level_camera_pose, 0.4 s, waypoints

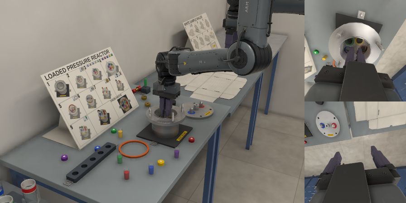R 359 410 1454, 0 100 0, 47 0 88, 94. L 59 595 1155, 0 100 0, 89 0 -46, 12. Base. Camera 1510, 0 43 90, 100 -1 0
R590603614500600500547500588094 L515649539500600500589500454012 B500500500

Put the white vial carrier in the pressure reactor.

R590603613 L515651539500600500589500454000
